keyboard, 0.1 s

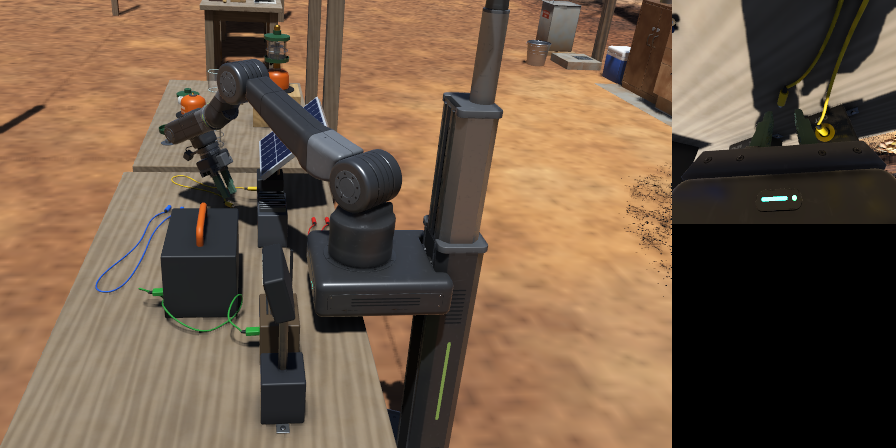R -278 816 1797, 44 88 -18, 39 0 92, 30. Base. Camera 864, 3 45 89, 100 -6 0

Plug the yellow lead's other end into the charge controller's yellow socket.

> f2 e1
